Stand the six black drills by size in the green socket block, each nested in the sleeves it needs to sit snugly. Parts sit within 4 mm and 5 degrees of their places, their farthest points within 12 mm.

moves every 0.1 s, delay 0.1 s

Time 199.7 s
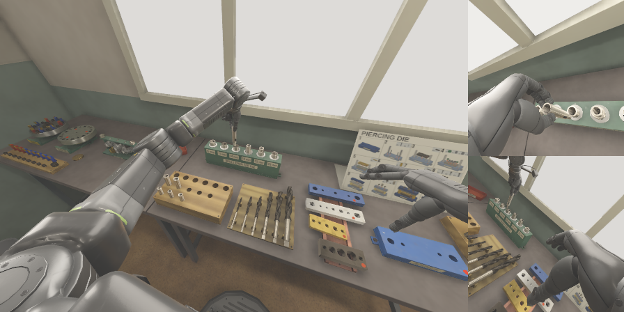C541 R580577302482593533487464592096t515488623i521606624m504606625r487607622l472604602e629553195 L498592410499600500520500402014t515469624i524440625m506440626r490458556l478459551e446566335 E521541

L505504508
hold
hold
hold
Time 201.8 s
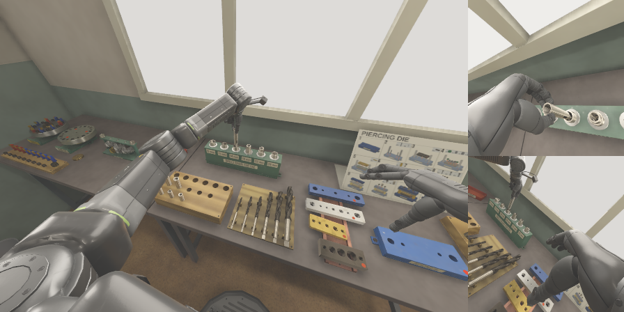C541 R580577302482593533487464592096t515488623i521606624m504606625r487607622l472604602e629553195 L498597412500600501520501402014t515469624i525440625m507440626r489457556l478459551e447568335 E521541

L500509499m498514493
L500518500t503473489
L500523500
L499526499
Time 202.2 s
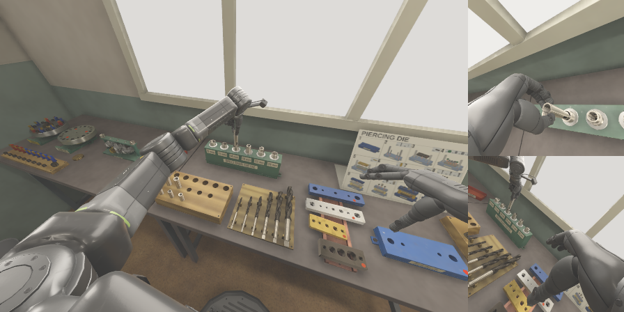C541 R580577302482592533487464592096t515488623i521606624m504606625r487607622l472604602e629553195 L499601413500600502520502402013t515468624i524440625m506440625r489457556l478459551e447571334 E521541

L499530499
L498530500e498511497
L498530500e498510497
L497527500
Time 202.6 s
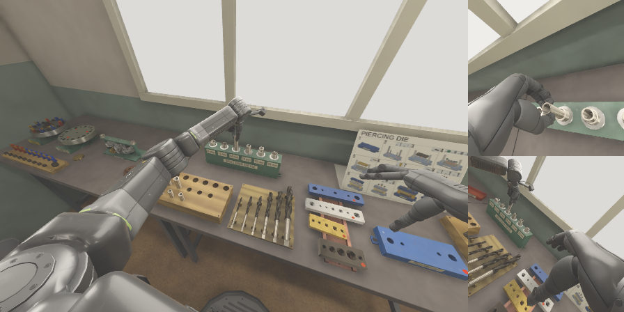C541 R580577302482592533487464592096t515488623i521606624m504606625r487607622l472604602e629553195 L499611413500600502520502402013t515468624i524440625m506440625r489457556l478459551e447575334 E521541

L498524499
L498519499
L498516499
hold
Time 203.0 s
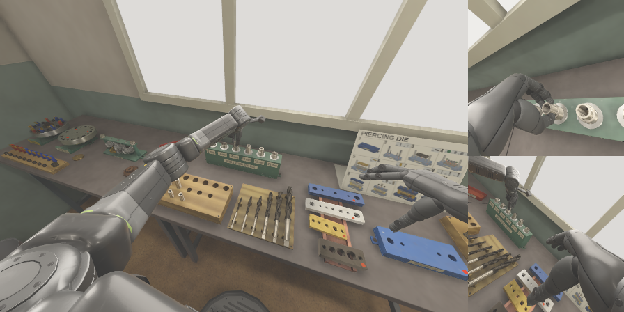C541 R580577302482592533487464592096t515488623i521606624m504606625r487607622l472604602e629553195 L499618413500600502520502402013t515468624i524440625m506440625r489457556l478459551e447578333 E521541

hold
hold
L498502499t501486496i498507498m500507497
L498500499t500501500i500501500m500501500
L498499500i500499500m500499500
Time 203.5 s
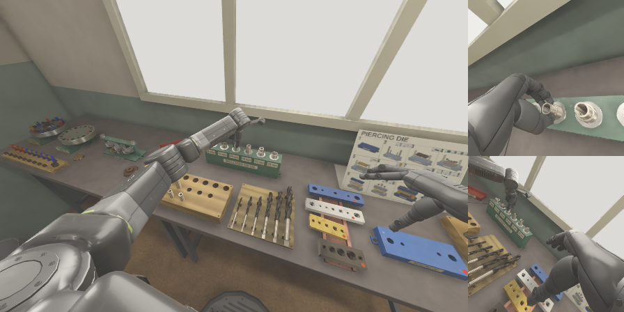C541 R580577302482592533487464592096t515488623i521606624m504606625r487607622l472604602e629553195 L499618413500600502520502402015t515470624i524440625m506440625r489457556l478459551e447578333 E521541

L498498500t500501500i500498500m500499500
L498493499t500501500i500498500m500498500
L498487498t500502500i500497500m500497500
L495480496t500505500i500494500m500493500r500501504l500501503
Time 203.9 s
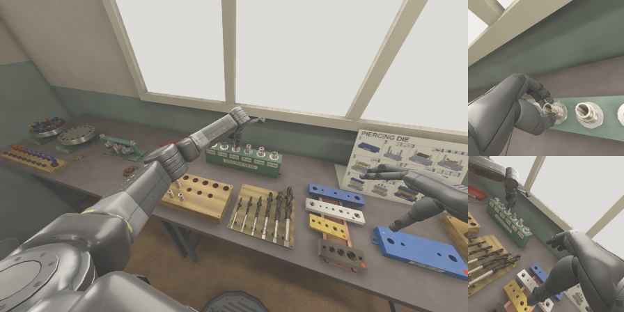C541 R580577302482593533487464592096t515488623i521606624m504606625r487607622l472604602e629553195 L499616412500600501520501402020t515472624i524437626m506437625r489457556l478459551e446577333 E521541

L489479492
L477484483t500502500r500502507l501502506
L466493475l501501503
L457500468499500500500i499499500m501500500r500500504e446509489
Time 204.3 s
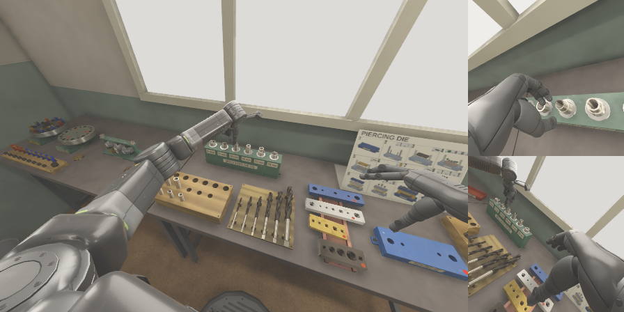C541 R580577302481592533487464592096t515488623i521606624m504606625r487607622l472604602e629553195 L491611407499600502520502402029t515476624i524432626m506431625r490459562l478461556e435578332 E521541

L454504466r500500502l500500502e444507485
L452507465r500500502
L452510464
L453511464r500500502l501500502
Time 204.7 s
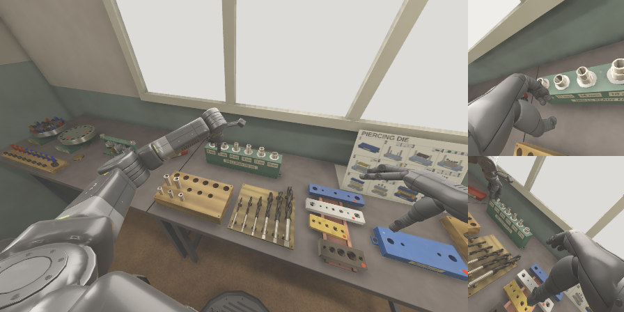C541 R580577302482593533487464592096t515488623i521606624m504606625r487607622l472604602e629553195 L473613393500600501520501402029t515475624i523431626m507431625r490459565l478461558e414581325 E521541

L453511464
L454511465
L454511466
L454511465
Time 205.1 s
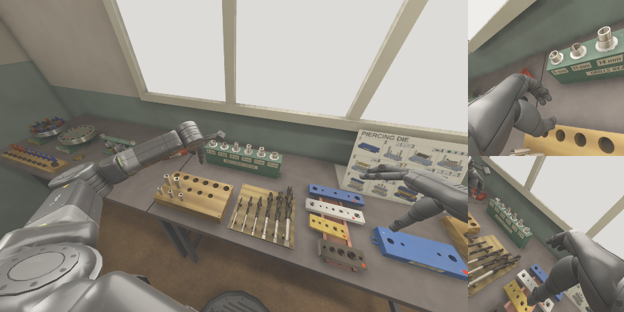C541 R580577302482593533487464592096t515488623i521606624m504606625r487607622l472604602e629553195 L455618380500600501520501402029t515475624i523431626m507431625r490459566l479461559e393579312 E521541

L454510465
L458509468
L463508472
L473507479
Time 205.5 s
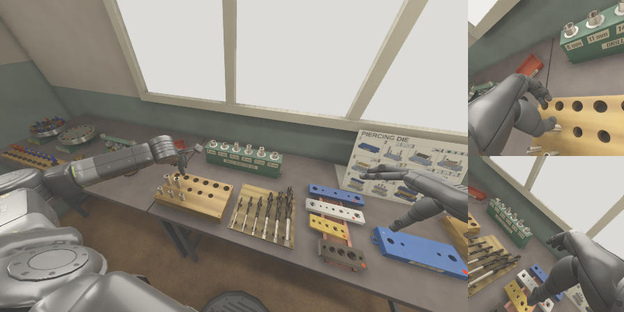C541 R580577302482592533487464592096t515488623i521606624m504606625r487607622l472604602e630553195 L438622367500600501520501402029t515475624i523431626m507431625r490459566l479461559e377567297 E521541

L483504487499500500500
L492502494
hold
hold
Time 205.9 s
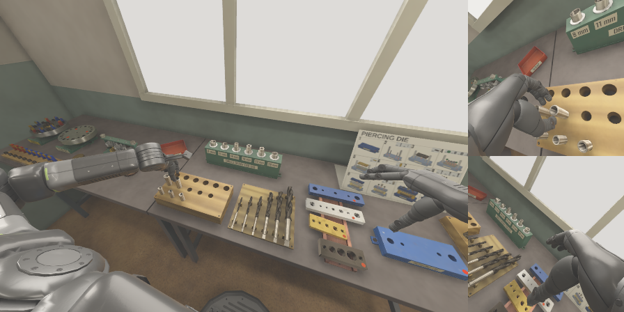C541 R580577302482593533487464592096t515488623i521606624m504606625r487607622l472604602e630553195 L433623363500600500520500402029t515475624i523431626m507431625r490459566l479461559e374562293 E521541

hold
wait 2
L501499501
L502500501
L502500501
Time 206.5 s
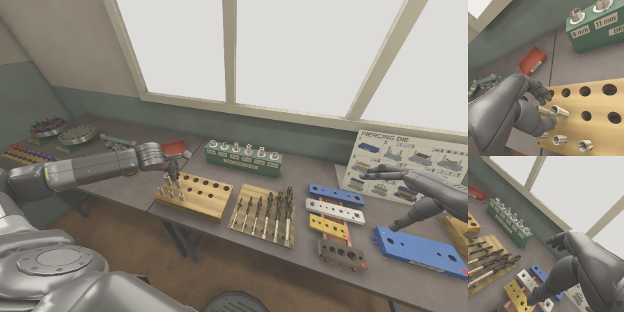C541 R580577302482593533487464592096t515488623i521606624m504606625r487607622l472604602e630553195 L433623363500600500520500402029t515475624i523431626m507431625r490459566l479461559e374562293 E521541

hold
hold
hold
L500505500
L500512500t500498500i500503500m500503500
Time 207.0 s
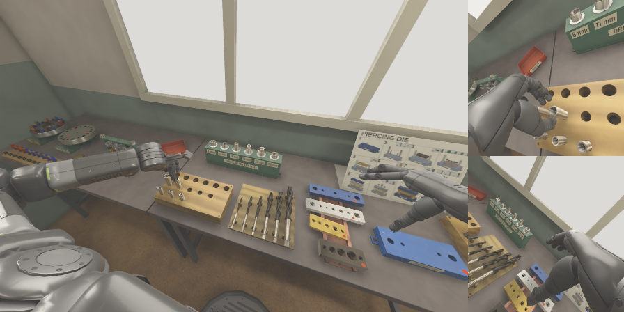C541 R580577302482593533487464592096t515488623i521606624m504606625r487607622l472604602e630553195 L433624363500600500520500402029t515475624i523431626m507431625r490459566l479461559e374562294 E521541

L500516500t500496500i500506500m500505500
L501515500t500496500m500505500
L501509500t500496500i500506500m500505500
Lt500496500i500506500m500505500
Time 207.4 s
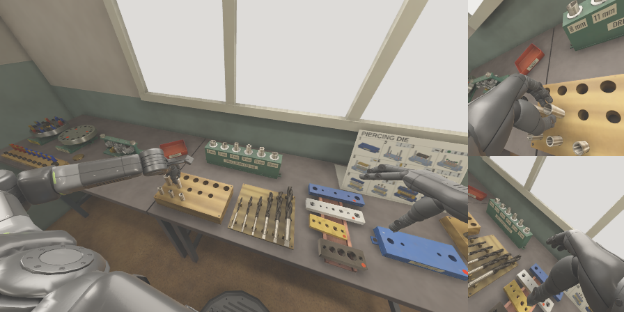C541 R580577302482593533487464592096t515488623i521606624m504606625r487607622l472604602e630553195 L433630363500600500520500402020t515472624i523437626m507437626r490459566l479461559e375564294 E521541

Lt500499501i500506500m500506500
Lt500496499i500502499m500502499
Lt501487496i499504498m499504497r500500497l500500498
L500500500t502478493i498507497m499507496
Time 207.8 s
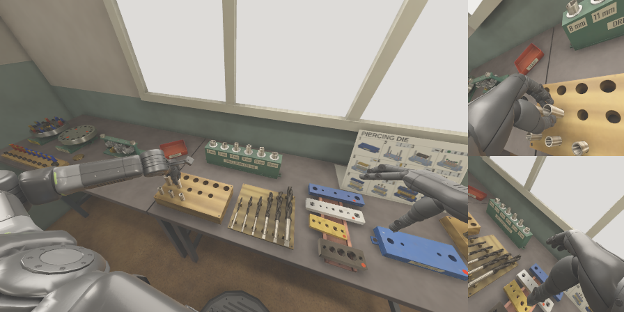C541 R580577302482593533487464592096t515488623i521606624m504606625r487607622l472604602e630553195 L433630363500600500520500402016t515471624i524439626m507439625r490459566l479461559e375564294 E521541

Lt502479493i498509497m499509496r500500497l501500497
L500496500t502480493i498512496m500511496r500500497
L500490500500499500500l501499498
L500477500r500500497l500500498
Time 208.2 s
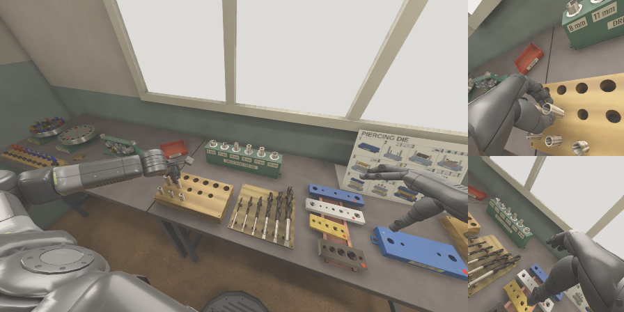C541 R580577302482593533487464592096t515488623i521606624m504606625r487607622l472604602e630553195 L433629363500600500521500402014t515469624i523439626m507439625r490459562l479460556e375564294 E521541

L501463500500498500500r500500497l500500498
L503451503500497500500
L507446506500496500500t501480493r500499497l500499498
L514447514500495500500e512509520
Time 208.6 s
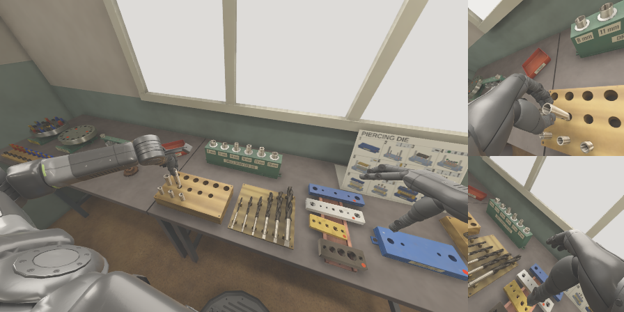C541 R580577302482593533487464592096t515488623i521606624m504606625r487607622l472604602e630553195 L434611364500600501525501403014t515469624i524440625m507439625r490459559l479460553e375562295 E521541

L523454524500495500500
L530463534500495500500r500499498l500499498
L535474539500495500500
L538481541500494500500
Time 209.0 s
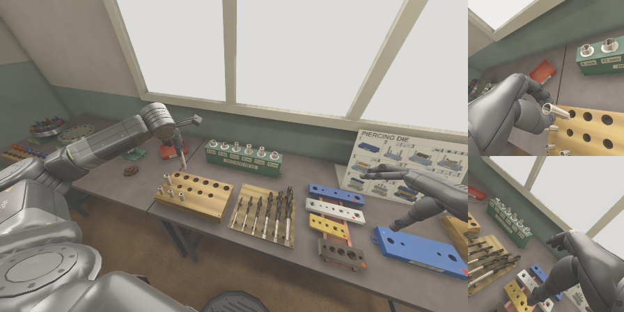C541 R580576302482593533487464592096t515488623i521606624m504606625r487607622l472604602e630553195 L445596376500600500531500405014t515469624i524440625m507439625r490458557l478459551e389570311 E521541

L540487541500494500500
L540490541500494501500
L540494542501495501500e553497531
L540496543501495500500
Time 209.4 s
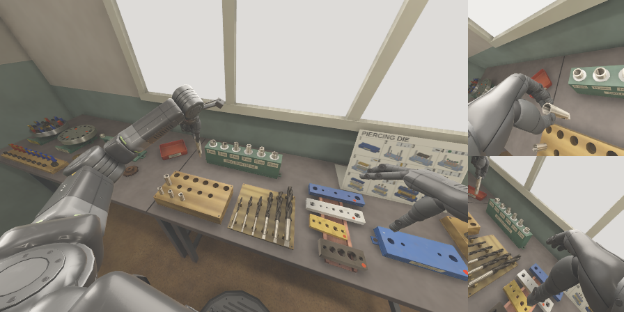C541 R580576302482593533487464592096t515488623i521606624m504606625r487607622l472604602e629553195 L461592393500600499539499408014t515469624i524440625m507439625r490458556l478459551e411572326 E521541

L539498543502495500500
L537499540502496500500
L533500536501497500500
L527500531501498500500
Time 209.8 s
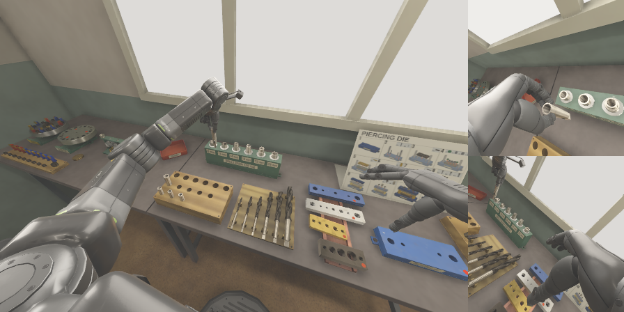C541 R580577302482593533487464592096t515488623i521606624m504606625r487607622l472604602e629553195 L476592409500600499544500410014t515469624i524440625m507439625r490458556l478459551e433568334 E521541

L520501524
L514502517
L509505512
L505504508
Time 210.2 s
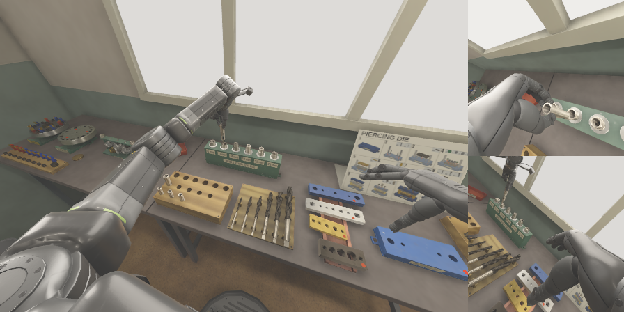C541 R580577302482593533487464592096t515488623i521606624m504606625r487607622l472604602e629553195 L483593417499600500545500411014t515469624i524440625m507439625r490458556l478459551e445565335 E521541

hold
hold
hold
hold
hold
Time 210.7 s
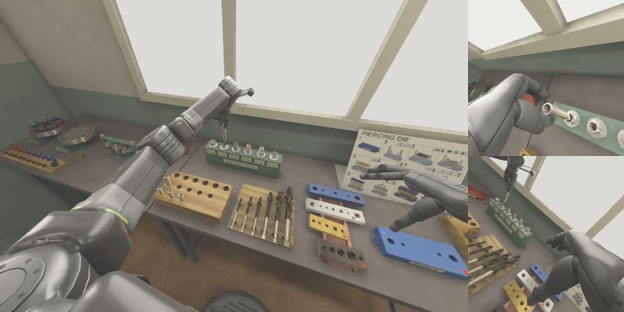C541 R580577302482593533487464592096t515488623i521606624m504606625r487607622l472604602e629553195 L484594418499600501545501411014t515469624i524440625m507439625r490458556l478459551e446565335 E521541

L498499499
hold
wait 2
L497501498t500477492i498512496m499512495r500499499
L496504497t501476491i498513495m499512494
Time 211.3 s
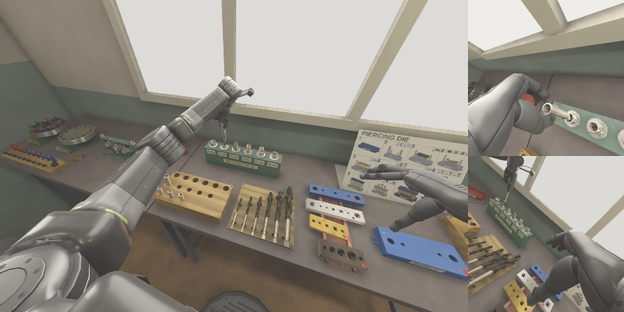C541 R580577302482593533487464592096t515488623i521606624m504606625r487607622l472604602e629553195 L483594418500600501545501411014t515469624i524440625m507439625r490458556l478459551e445565335 E521541

L497507497
L498507498
L499504499
hold
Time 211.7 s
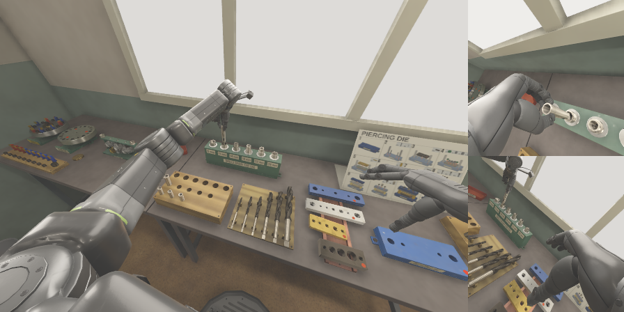C541 R580577302482593533487464592096t515488623i521606624m504606625r487607622l472604602e629553195 L483597417499600501545501411014t514469624i524440625m507439625r490457556l478459551e444567335 E521541

hold
L499499499
hold
L499502499t502474490m499513494
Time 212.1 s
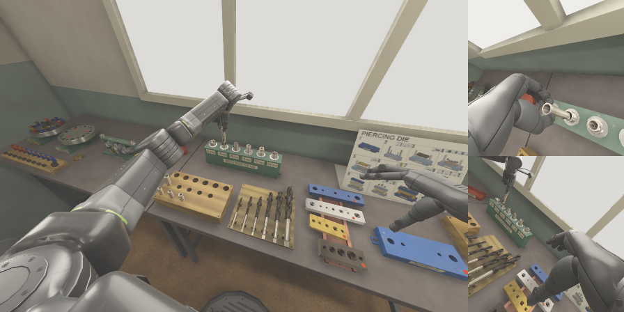C541 R580577302482593533487464592096t515488623i521606624m504606625r487607622l472604602e629553195 L483597417499600501545501411014t515469624i524440625m507439625r490457556l478459551e444567335 E521541

L499506500i498513495
L500513500
L500519500501500500500
L500523499
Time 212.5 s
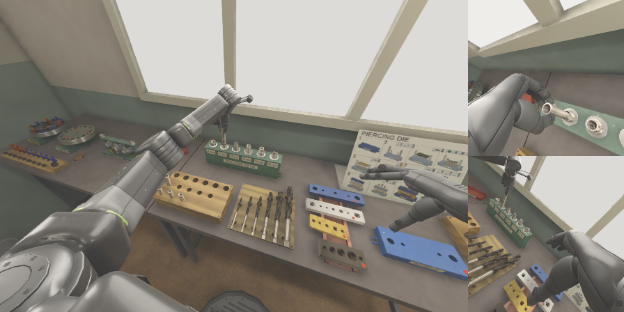C541 R580577302482593533487464592096t515488623i521606624m504606625r487607622l472604602e629553195 L483602418500600501545501411013t514469624i525441625m506439625r490457556l478459551e444570334 E521541

L499526499e498510498
L499526499
L498526499
L498525499
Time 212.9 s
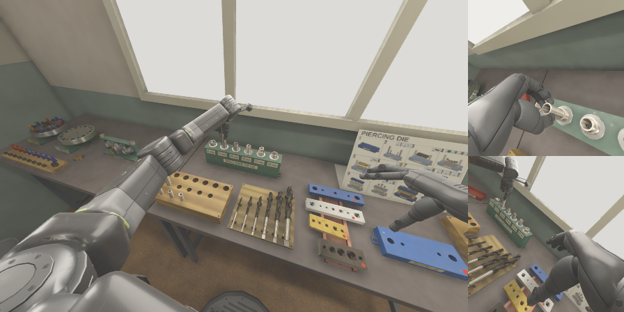C541 R580577302482593533487464592096t515488623i521606624m504606625r487607622l472604602e629553195 L483612418499600501545502411013t514469624i525441625m506439625r490457556l478459551e444573334 E521541

L499521499
L499517499t503474490
L499513499
L498509499
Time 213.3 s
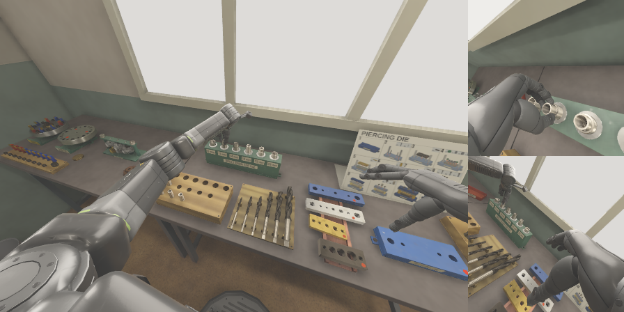C541 R580577302482593533487464592096t515488623i521606624m504606625r487607622l472604602e629553195 L483618418499600502545502411013t514469624i525441625m506440625r490457556l478459551e444576333 E521541

hold
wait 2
L499502499t502480493i497510497m499510496
L499500499t501493498i499503499m500503499
L499499499t500501500i500499500m500499500
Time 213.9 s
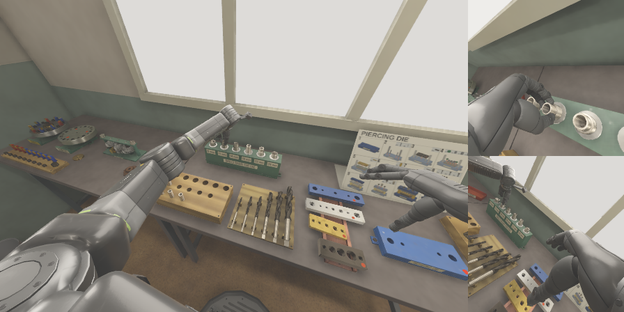C541 R580577302482592533487464592096t515488623i521606624m504606625r487607622l472604602e629553195 L483618418499600502545502411014t514469624i524440625m506439625r490457556l478459551e444577333 E521541

L498499499t500501500
L499494499t500502500i500499500m500498500
L498487498t500502500i500498500m500498500
L495480496500501500500t500505500i500493500m500494500r500501501l500501501
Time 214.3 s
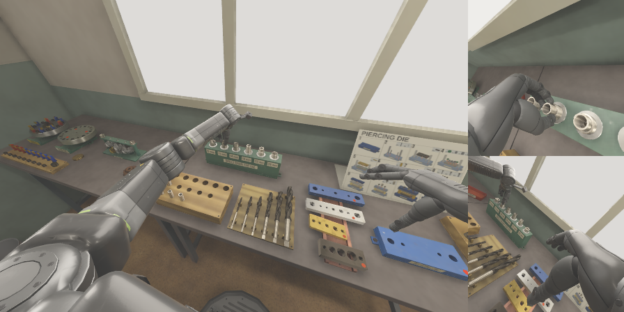C541 R580577302482593533487464592096t515488623i521606624m504606625r487607622l472604602e629553195 L483617417499600501545501411019t515472624i525438626m506437625r490457556l478459551e444576333 E521541

L489478492500502500500i500492500r500501502
L479483483500503499500t500502500i499494500r500502506l500501504
L468492475500503499500i499498500r500501505l501501504e452506492
L460500468499504500500r500501503l501501506
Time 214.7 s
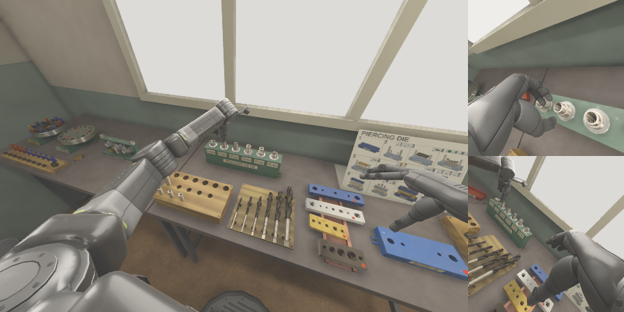C541 R580577302481592533487464592096t515488623i521606624m504606625r487607622l472604602e629553195 L478610413500600501542501409029t514475624i524431626m506432625r490459559l478460553e431576331 E521541

L455503465499505500500r500502503
L455507464499505500500i500501500r500502503l500500504
L455510463499506500500r500501503l500500502
L456511463499506500500
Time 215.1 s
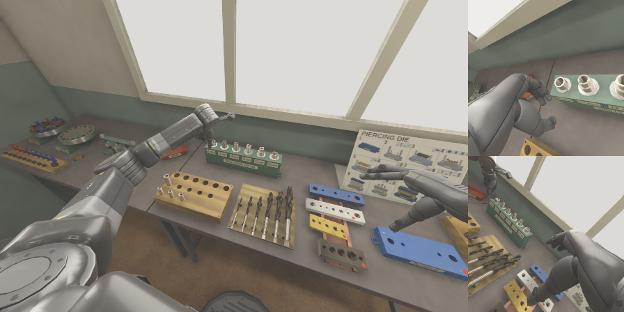C541 R580577302482593533487464592096t515488623i521606624m504606625r487607622l472604602e629553195 L461612400500600501536501407028t515475624i524431625m506432625r490461564l478461559e409580323 E521541

L455511464499506500500r500499501e444491465
L455510464499505499500r500499501
L455511464499505499500
L456511464499505500500r500499501
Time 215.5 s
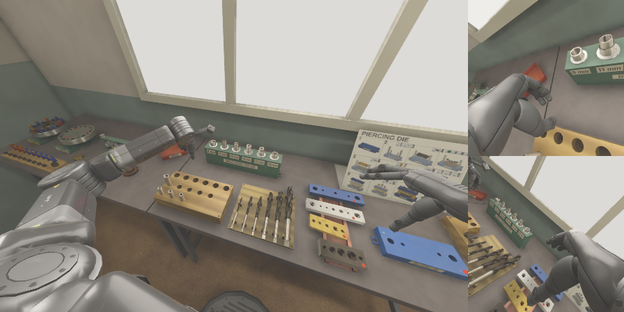C541 R580577302482593533487464592096t515488623i521606624m504606625r487607622l472604602e629553195 L443617385500600501529501404028t515475624i524432625m506432625r490460565l478461559e387574308 E521541

L458510465500505500500
L461509467500505500500
L465508471499504500500
L474506479
